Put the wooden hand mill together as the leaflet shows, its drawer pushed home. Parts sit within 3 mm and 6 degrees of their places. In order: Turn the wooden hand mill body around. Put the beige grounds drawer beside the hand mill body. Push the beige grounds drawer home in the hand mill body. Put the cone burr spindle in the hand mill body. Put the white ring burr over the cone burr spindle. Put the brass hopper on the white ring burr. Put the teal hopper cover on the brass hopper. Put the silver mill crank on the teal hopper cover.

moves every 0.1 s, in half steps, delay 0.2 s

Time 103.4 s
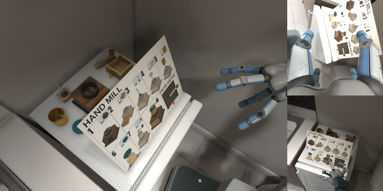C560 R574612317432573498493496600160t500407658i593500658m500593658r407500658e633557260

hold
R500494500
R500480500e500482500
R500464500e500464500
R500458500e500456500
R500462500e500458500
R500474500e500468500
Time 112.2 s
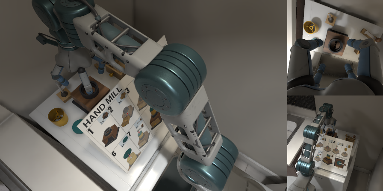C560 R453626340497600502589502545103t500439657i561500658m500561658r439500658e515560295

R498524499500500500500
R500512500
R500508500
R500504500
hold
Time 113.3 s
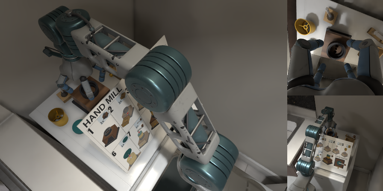C560 R452639341500600500589500545097t500442657i558500658m500558658r442500658e510565298

R501532503t500511498i483500497m500483497r517500497
R502516501t500504499i494500499m500494499r506500499
R502504501t500499500i502500500m500502500r498500500
Rt500495501
R500500500t500505501i495500501m500495501r505500501
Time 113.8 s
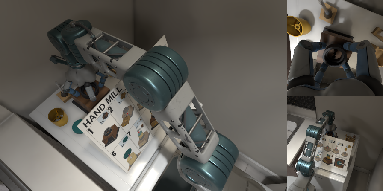C560 R453648342500600500589500545075t500452656i546500656m500546656r454500656e509567299

Rt500511501i489500501m500489501r511500501
Rt500512500i488500500m500488500r512500500
Rt500505500
Rt500508497i487500496m500488496r514500496
Rt500518494i474500490m500475490r528500490
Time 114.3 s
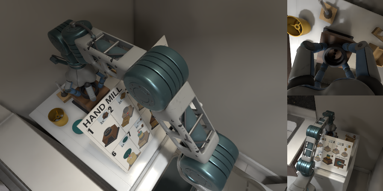C560 R453648342500600500589500545068t500456658i543500658m500542658r456500658e509567299

Rt500525490i464500483m500465484r538500483
Rt500524491i465500484m500466485
hold
Rr536500484
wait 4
R502496501
hold
hold
R502496501500494500500
R502494501500486500500
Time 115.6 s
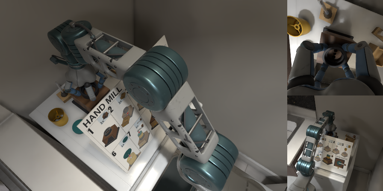C560 R453648342500600500589500545064t500457657i541500657m500540657r458500657e509567299

R504494502500476500500
R504492502500466500500
R504492502500460500500
R502492501501460503500
R502492501499460502500
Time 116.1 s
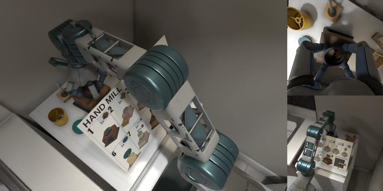C560 R454648342501600500578500562064t500457657i541500657m500541657r458500657e510567300

R502492501500458500500
R503492503500458500500
R502492501500460500500
R504492502500460500500
R504492502499460502500
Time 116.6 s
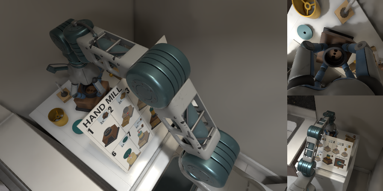C560 R454648343501600500555500583064t500457657i541500657m500541657r458500657e511566301

R504492502499460502500
R504492502500460500500
R504492502500460500500
R504492502500460500500t500523492i465499485m499466485r537499484
R503492499500460500500i465499484m499466485r537499483
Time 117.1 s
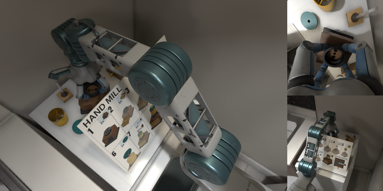C560 R455648344500600500524500597064t500457657i541500657m500541657r458500657e511566302

R501492498500460500500i465499484m499466485r537499483
R501492498500460500500i465499484m499466485r537499483
R503492499500460500500i465499484m499466485r537499483
R503494499500460500500i465499484m499466485r537499483
R501494498500462500500i465499484m499466485r537499483
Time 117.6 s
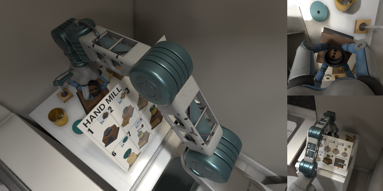C560 R455648344500600500490500600065t500457657i541500657m500541657r458500657e512567302

R501494498500468500500i465499484m499466485r537499483
R503496499500474500500i465499484m499466485r537499483
R503496499500482500500i465499484m499466485r537499483
R503496499498488499500i465498484m499466485r537498483
R501496498498490499500i465498484m499466485r537498483
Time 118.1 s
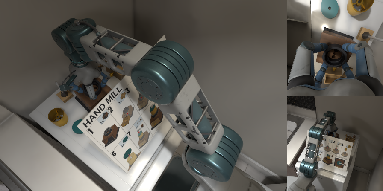C560 R455648344500600501465499594065t500457657i541500657m500541657r458500657e513567303

R501496498500492500500i465498484m499466485r537498483
Ri465498484m499466485r537498483
Ri465498484m499466485r537498483
Ri465498484m499466485r537498483
Ri465498484m499466485r537498483
Ri465498484m499466485r537498483
Ri465498484m499466485r537498483
R501494498i465498484m499466485r537498483
Ri465498484m499466485r537498483
Ri465498484m499466485r537498483
Ri465498484m499466485r537498483
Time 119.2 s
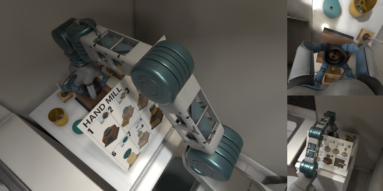C560 R455648344500600500462500593064t500457657i541500657m500541657r458500657e513567303

Ri465498484m499466485r537498483
Ri465498484m499466485r537498483
Rt500512497i481499494m499482494r520499494
Rt500501500i501500500m500499500r501500500
Rt500498500i502500500m500502500r498500500
Rt500496500i504500500m500504500r496500500
Rt500496500i504500500m500503500r496500500
Ri503500500
Rt500499500
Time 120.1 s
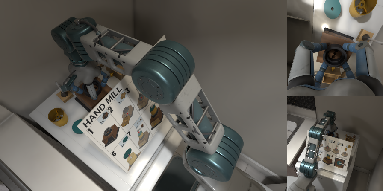C560 R455647343500600500460500592073t500453657i545500657m500545658r453500658e513567303

Ri502500500m500503500
R502492501t500489500i512500500m500513500r488500500
R502478501500504500500t500477501i524500500m500525500r477500500
R509462515500508500500t500475500i525500500m500526500r475500499
R520452535500510500500i518500500
R533464560500514500500
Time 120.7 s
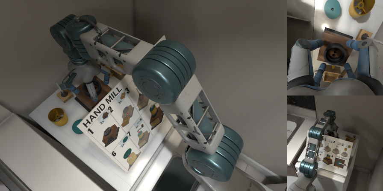C560 R455644344500600500462500592108t500436658i562500658m500562658r437500658e513566303

R542492579497516501500
R546518587497518501500
R547534589497520501500
R540540576500516500500
R530538558500512500500
